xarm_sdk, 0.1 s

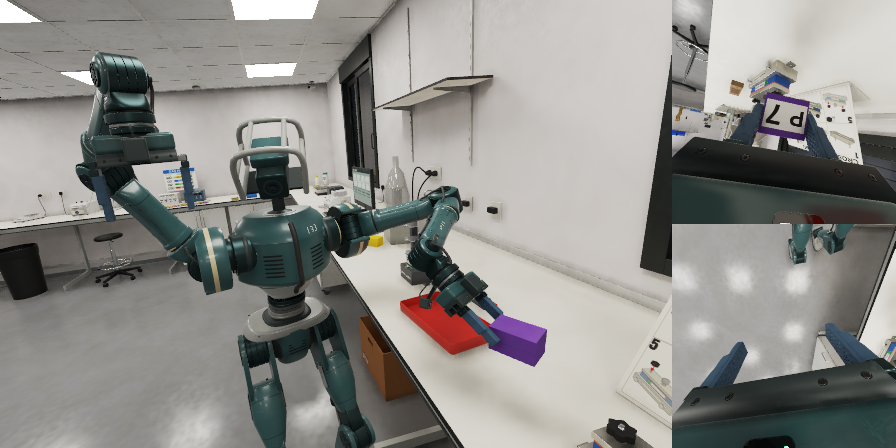R 321 -302 1393, 0 0 -100, 0 100 0, 110. L 576 257 1080, 77 19 -60, -24 97 0, 56. Base. Camera 935 -253 1463, -87 42 -24, 45 89 -9
right.set_servo_cartesian([320.6, -302.3, 1392.5, 180.0, 0.0, -180.0])
right.set_gripper_position(850)
left.set_servo_cartesian([576.2, 256.9, 1080.2, 180.0, 52.8, -165.9])
left.set_gripper_position(434)
base.move(0.0, 0.0, 0.0)

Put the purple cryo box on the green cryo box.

right.set_servo_cartesian([320.5, -302.4, 1392.3, 180.0, 0.0, -180.0])
left.set_servo_cartesian([568.0, 258.7, 1075.2, 180.0, 52.8, -155.9])
left.set_gripper_position(341)
base.move(-0.1, 0.0, 0.0)
